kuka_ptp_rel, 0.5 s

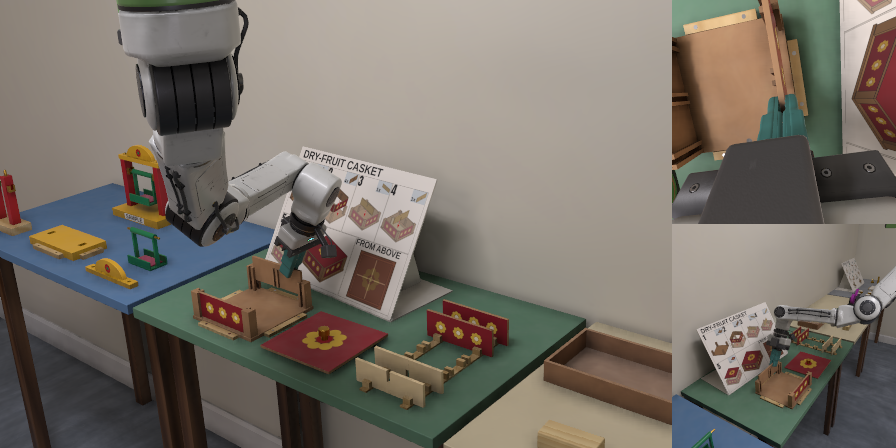R joints -63 43 53 60 -6 -82 -76, 791 408 84, -4 46 -88, 100 7 0, 5. Torso joints 583. Base. Camera -265 -908 810, 63 69 -35, 72 -69 -6

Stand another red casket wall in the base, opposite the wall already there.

PTP_REL {A1 2.00, A2 -0.21, A3 -1.12, A4 -4.77, A5 0.70, A6 3.78, A7 -0.49}
GRIP(22.0)
